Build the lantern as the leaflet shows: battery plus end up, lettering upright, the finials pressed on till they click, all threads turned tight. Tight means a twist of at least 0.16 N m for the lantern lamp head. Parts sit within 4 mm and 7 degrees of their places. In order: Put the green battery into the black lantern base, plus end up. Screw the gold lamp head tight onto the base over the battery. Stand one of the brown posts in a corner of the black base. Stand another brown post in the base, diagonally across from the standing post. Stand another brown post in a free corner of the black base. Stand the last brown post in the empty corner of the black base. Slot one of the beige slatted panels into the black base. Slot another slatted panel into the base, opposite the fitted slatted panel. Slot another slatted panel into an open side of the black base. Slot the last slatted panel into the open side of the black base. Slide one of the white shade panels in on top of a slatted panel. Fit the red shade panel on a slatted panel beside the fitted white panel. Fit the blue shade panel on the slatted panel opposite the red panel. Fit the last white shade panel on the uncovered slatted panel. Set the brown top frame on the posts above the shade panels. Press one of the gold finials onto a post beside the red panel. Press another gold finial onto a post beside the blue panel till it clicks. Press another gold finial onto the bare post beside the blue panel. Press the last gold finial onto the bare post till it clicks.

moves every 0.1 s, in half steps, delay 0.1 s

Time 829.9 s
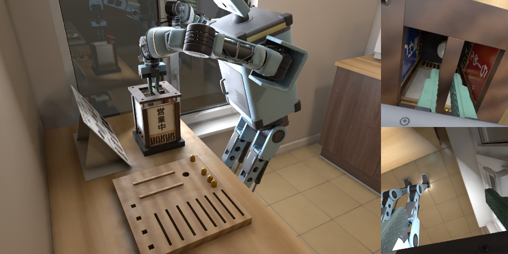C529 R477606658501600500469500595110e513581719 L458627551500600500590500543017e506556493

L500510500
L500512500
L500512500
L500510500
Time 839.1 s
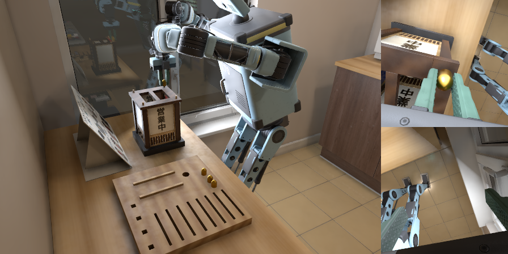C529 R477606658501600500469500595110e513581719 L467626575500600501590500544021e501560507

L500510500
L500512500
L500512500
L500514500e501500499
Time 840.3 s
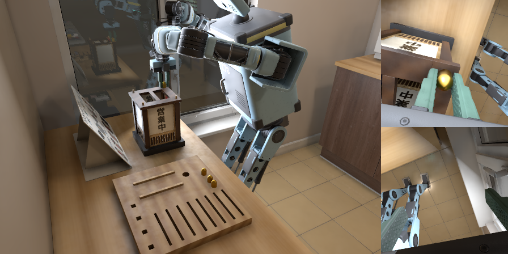C529 R477606658501600500469500595110e513581719 L467628576500600501590500544021e501561507

L500498500500500500521
hold
L501500499
hold
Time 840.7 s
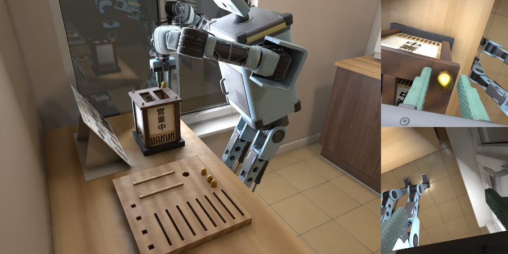C529 R477606658501600500469500595110e513581719 L467628575500600501590500544042e501560507

hold
L500478500
L501442499
L512418477e520456478
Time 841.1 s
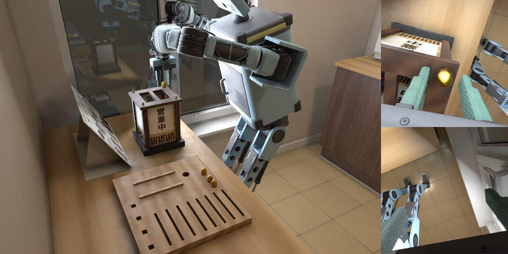C529 R477606658501600500469500595110e513581719 L467622575500600501590500544042e502558506

L526416444e532450447
L540436413e540462416
L548466392e546482396
L549504387500500497500e549500393
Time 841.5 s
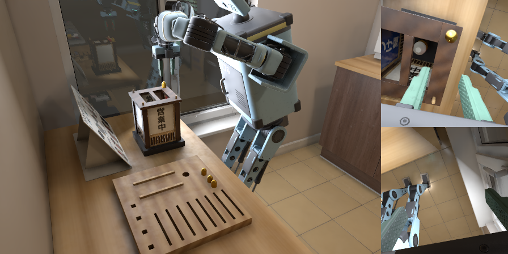C529 R477606658501600500469500595110e513580719 L475609559499600501590500544042e510550490

L549530387e552514396
L548550394e553526403
L546564396
L543570401
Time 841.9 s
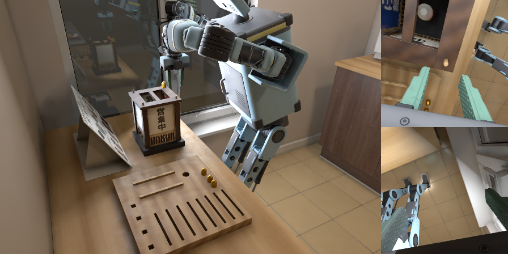C529 R477606658501600500469500595110e513581719 L484616538500600501590500544042e519553473

L543576404
L542578406e566544430
L541578407
L541578407
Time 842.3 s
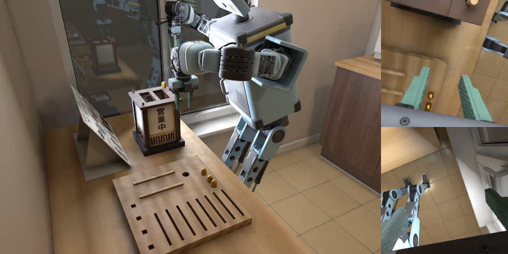C529 R477606658501600500469500595110e513581719 L495635515500600502590499544042e537566452

L541578407497500500500
L543580407
L543580407e587542463
L540576410e582534473
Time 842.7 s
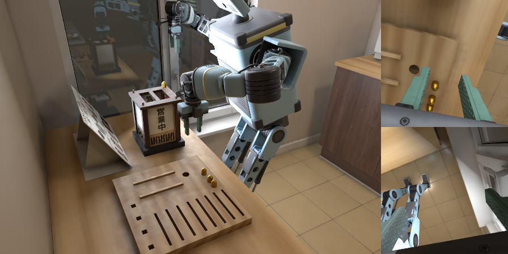C529 R477606658501600500469500595110e513581719 L504652495500600501590500544042e555577441

L539574411
L535564424
L527548442499500499500
L516528465
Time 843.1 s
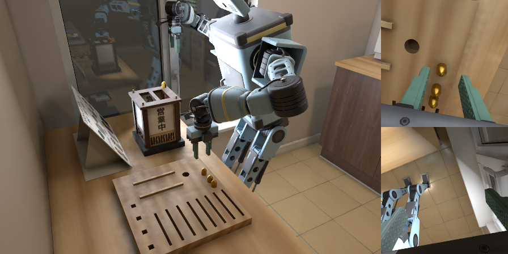C529 R477606658501600500469500595110e513581719 L511665479500600501590500544042e570583438

L506512486
hold
hold
L500504500
L500528500
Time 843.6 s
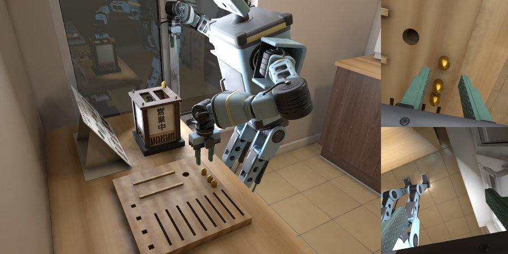C529 R477606658501600500469500595110e513581719 L512667478500600500590500544042e571584438

L500556500
L500564500
L499554499e479512504
L500530500
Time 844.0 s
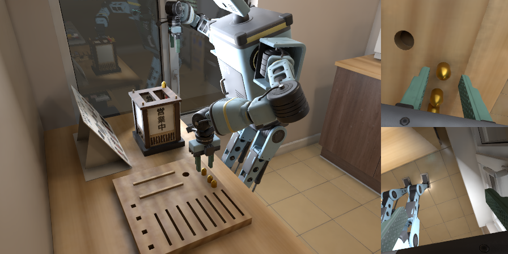C529 R477606658501600500469500595110e513580719 L512678478501600500590499544042e567587438

L500510500
hold
hold
hold
hold
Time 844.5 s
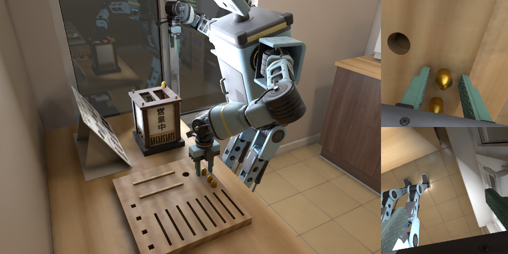C529 R477606658501600500469500595110e513580719 L512680478500600500590500544042e566587439

L500500500500500500460
L500500500500500500460
L500500500500500500465
hold
hold
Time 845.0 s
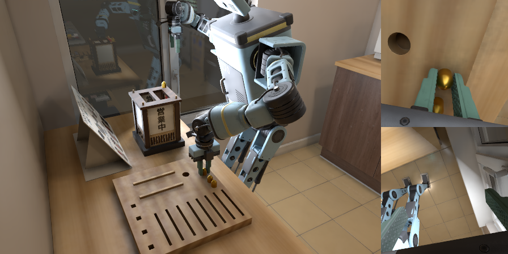C529 R477606658501600500469500595110e513580719 L512680478500600500590500544021e566587439

hold
L496480504
L491448511
L476422527
L453412549
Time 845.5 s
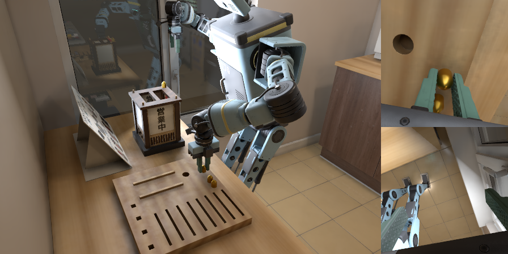C529 R477606658501600500469500595110e513580719 L510673479500600500590500544021e566585439

L439410563500500500500e428458518
L434408570e422452523
L434408570e421454530
L436410569e423452536
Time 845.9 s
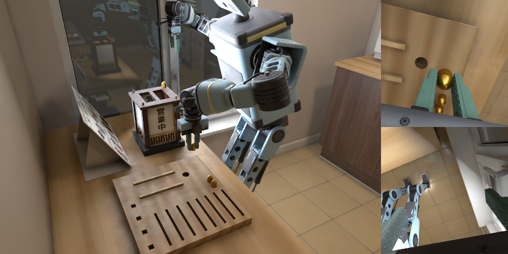C529 R477606658501600500469500595110e513580719 L499656490500600500590500544021e554578442

L436414569
L434410570
L434418570
L429422576e427458563
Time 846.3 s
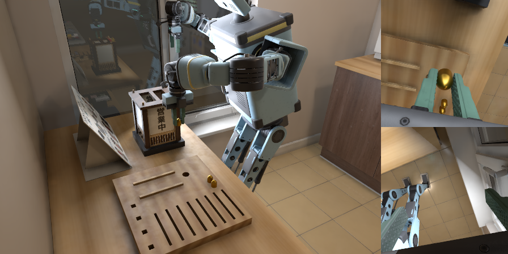C529 R477606658501600500469500595110e513580719 L484635507500600500590500544021e534566454

L423436581e424462574
L420450587e423472584
L417462590501500501500e426484590
L414478590e430498594
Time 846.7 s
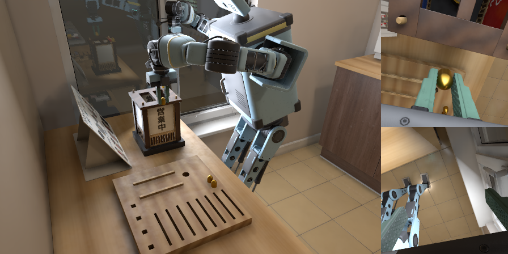C529 R477606658501600500469500595110e513580719 L469623522501600500590499544021e521560467

L411486592e431504607
L411494592e438512614
L416500588e448514618
L423502581
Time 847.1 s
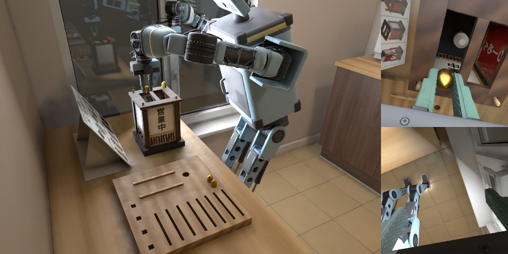C529 R477606658501600500469500595110e513580719 L448619545501600501590499544021e503562496

L431502570
L449510553
L467514532
L484512513
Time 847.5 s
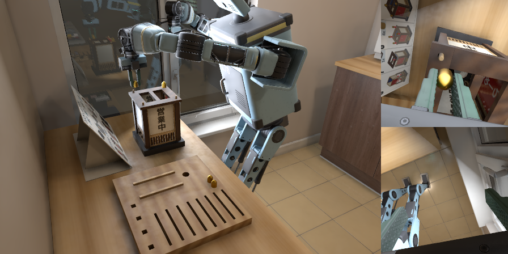C529 R477606659501600500469500595110e513580719 L435620559501600501590499544021e498567517

L493504501
hold
hold
hold
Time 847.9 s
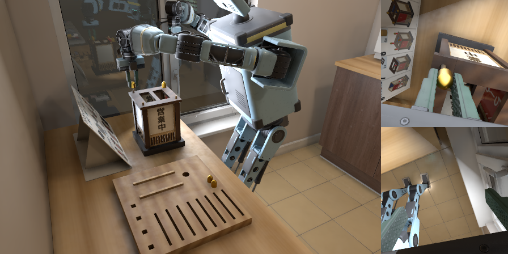C529 R477606658501600500469500595110e513580719 L433621560500600501590500544021e498567518

L499506499
L497510497
L497512497
L497510500
L500510500
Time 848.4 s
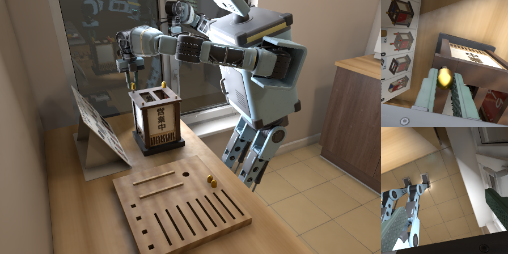C529 R477606658501600500469500595110e513580719 L433623559500600501590500544021e498569518

L500510500
L500512500
L500512500
L500512500
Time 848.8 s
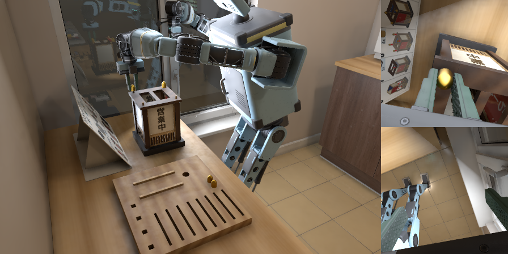C529 R477606658501600500469500595110e513580719 L433625559500600501590500544021e498570518

L500510500
L500512500
L500512500
L500514500
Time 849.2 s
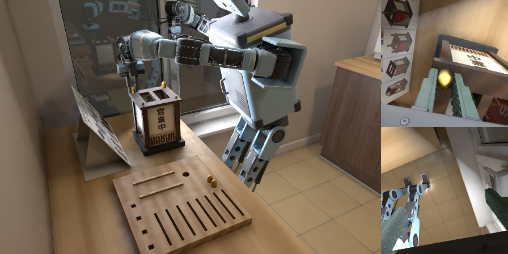C529 R477606658501600500469500595110e513580719 L433628559500600501590500544021e497571517

L500518500
L499524499
L499528499
L499500499
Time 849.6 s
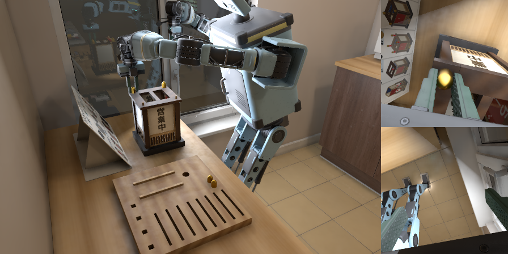C529 R477606658501600500469500595110e513580719 L433628559500600501590500544021e497572517

hold
hold
hold
hold
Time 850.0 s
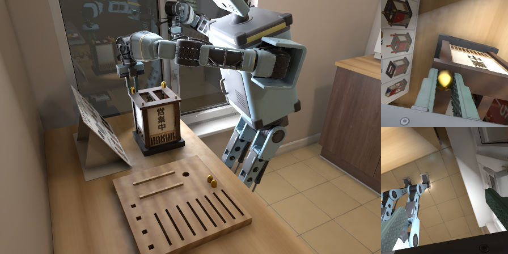C529 R477606658501600500469500595110e513581719 L433628559500600501590499544021e497572517

hold
hold
hold
hold
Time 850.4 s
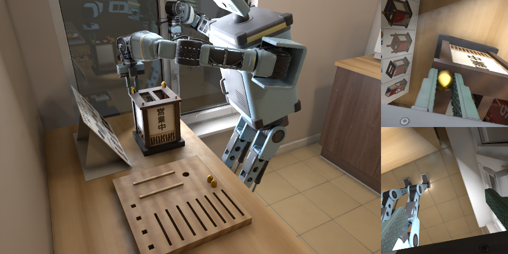C529 R477606658501600500469500595110e513580719 L433628559500600501590499544021e497572517

L500498500500500500521
hold
hold
hold
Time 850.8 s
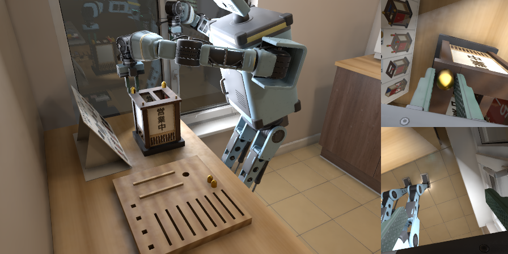C529 R477606658501600500469500595110e513580719 L433628559500600501590499544041e497572517

L501488501
L503454500
L510422490
L529406469e516442456
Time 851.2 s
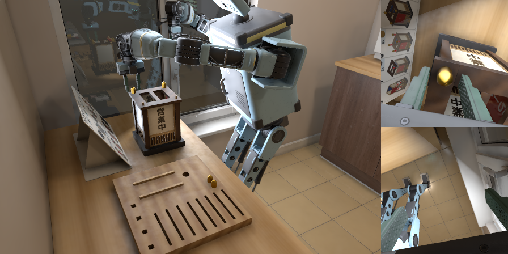C529 R477606658501600500469500595110e513580719 L433624559500600501590499544042e498570517

L547422448e523442421
L560466430e529464393
L569510421e534486383
L574536416
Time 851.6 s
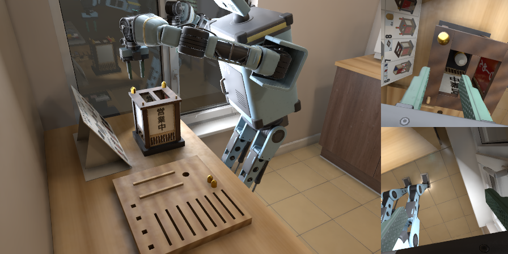C529 R477606658501600500469500595110e513580719 L444609547500600501590500544042e505559496

L576550414
L579562412
L577562413e559522400
L576562414e565520409
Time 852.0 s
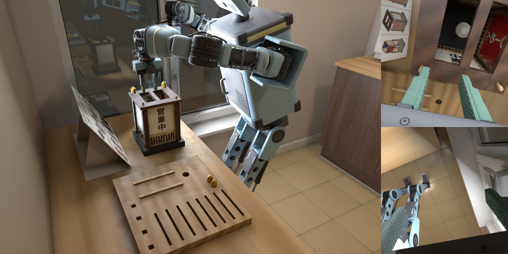C529 R477606658501600500469500595110e513580719 L460620529500600501590500544042e516563471

L577564416e569526416
L577564416e573534420
L574562416e578530429
L576564414
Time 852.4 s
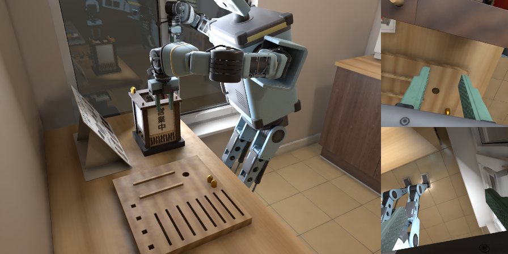C529 R477606658501600500469500595110e513580719 L477633511500600501590500544042e532569454

L576560414
L576566414499500499500
L574562416
L577562416
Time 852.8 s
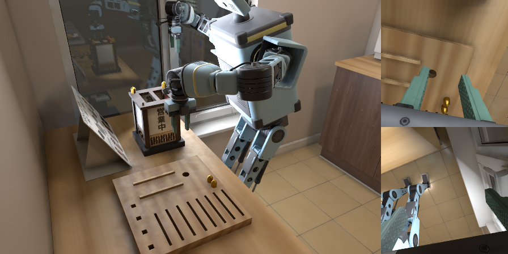C529 R477606658501600500469500595110e513580719 L493647493500600501590500544042e553577442

L577562416
L576562417e602524481
L571558421
L557548435
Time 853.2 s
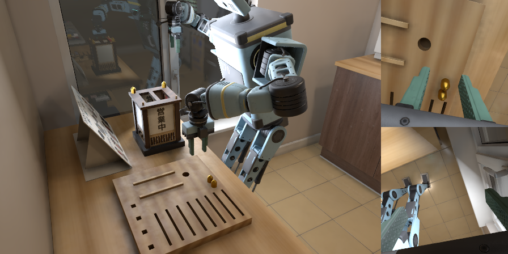C529 R477606658501600500469500595110e513580719 L510660475500600501590500544042e576583437

L543534452
L524520473
hold
hold
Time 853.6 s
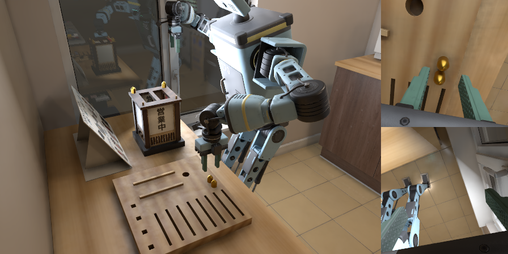C529 R477606658501600500469500595110e513580719 L518667466499600501590500544042e584585438

hold
hold
hold
L499530501
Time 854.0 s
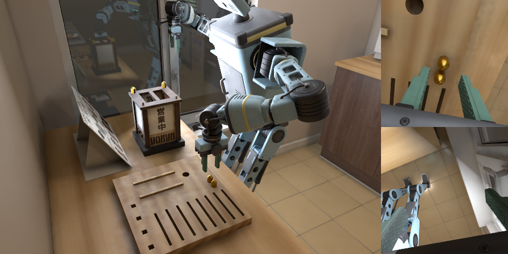C529 R477606658501600500469500595110e513580719 L517667466500600501590500544042e584585438

L497560500
L499568499
L500554500
L501532501
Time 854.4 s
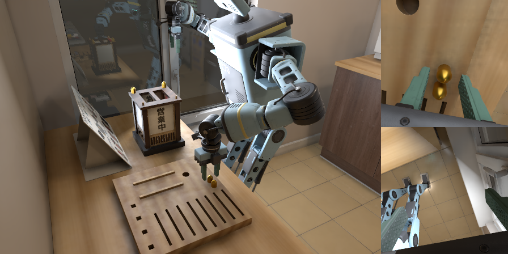C529 R477606658501600500469500595110e513580719 L517679466500600501590500544042e579588437

L500510500
hold
hold
L500500500500502500460
L500500500500502500460
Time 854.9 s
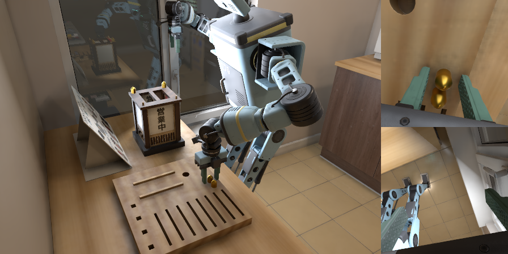C529 R477606658501600500469500595110e513580719 L517680466500600501590500544041e578589438

L500500500500500500466
hold
hold
hold
L497478503
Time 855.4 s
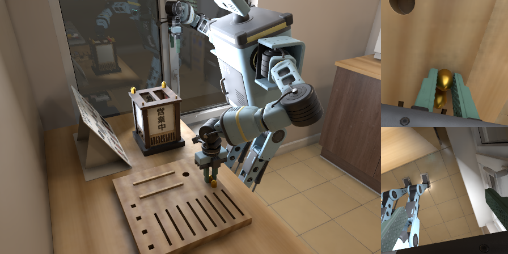C529 R477606658501600500469500595110e513580719 L517680466500600501590500544021e578589438

L493442507
L476416521e492472500
L449408545e453468501
L426414564e415470508
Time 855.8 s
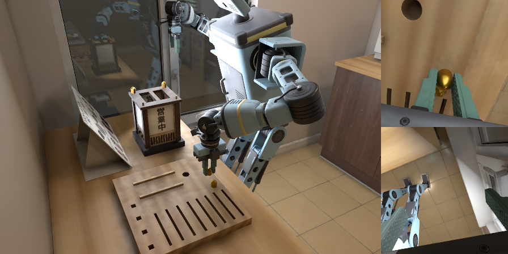C529 R477606658501600500469500595110e513580719 L513667470499600501590500544021e576584437

L414424576e392468516
L412428578
L412430578
L412428578
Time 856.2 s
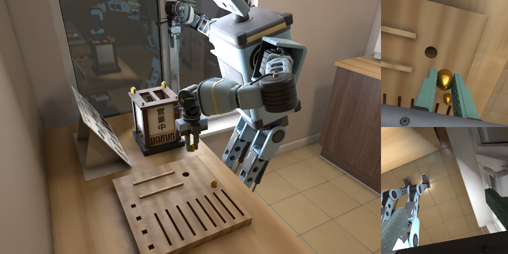C529 R477606658501600500469500595110e513581719 L495651485500600500590499544021e553577442

L412430578e401462550
L413432577e409458556
L413430577
L414432578
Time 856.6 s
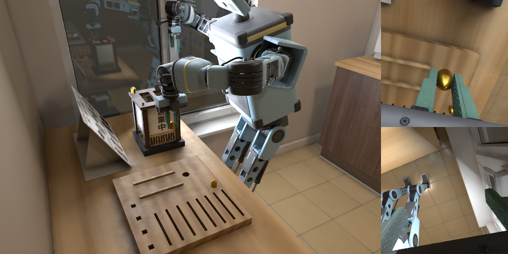C529 R477606658501600500469500595110e513580719 L476636502501600500590499544021e532569455

L414430578501500501500
L414432576e428470581
L416432574e434468590
L432458562e447482577
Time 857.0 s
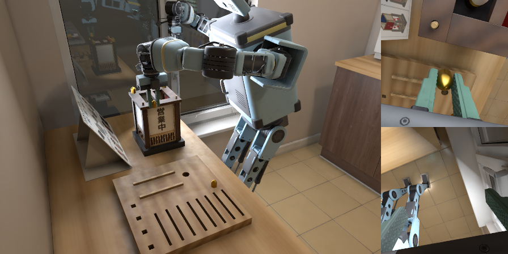C529 R477606658501600500469500595110e513580719 L457621518501600501590499544021e515562473

L459506538e467504546
L480532517
L491516503
hold
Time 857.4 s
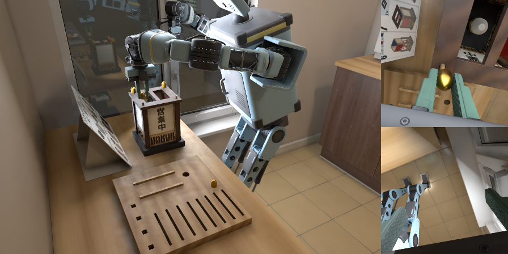C529 R477606659501600500469500595110e513580719 L449621526500600501590499544021e511563479

hold
hold
L501504499
L501508499500498500500
